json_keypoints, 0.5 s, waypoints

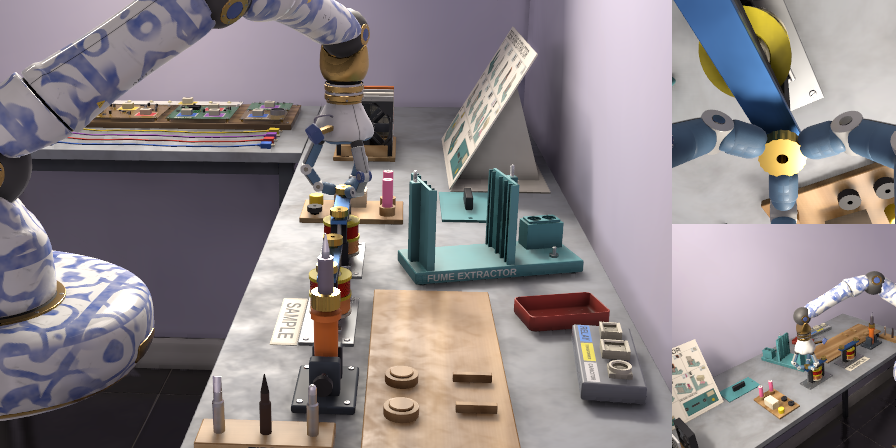R 419 445 91, -1 -1 -100, -62 78 0, 21, tips 0 -20 131, 16 9 131, -15 8 132. Camera 607 -996 525, -13 94 -31, 99 14 0
{"arm": {"points": [419.3, 445.9, 211.4, 431.3, 429.2, 91.4, 405.9, 460.9, 91.3], "thumb": [0.0, -19.9, 131.0], "index": [15.8, 9.0, 131.2], "middle": [-14.8, 8.2, 131.8]}}

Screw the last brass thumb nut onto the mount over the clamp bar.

{"arm": {"points": [419.0, 445.8, 210.9, 412.2, 433.6, 91.1, 424.8, 456.2, 90.8], "thumb": [0.0, -12.9, 128.1], "index": [6.6, 4.9, 126.2], "middle": [-5.9, 3.2, 126.8]}}
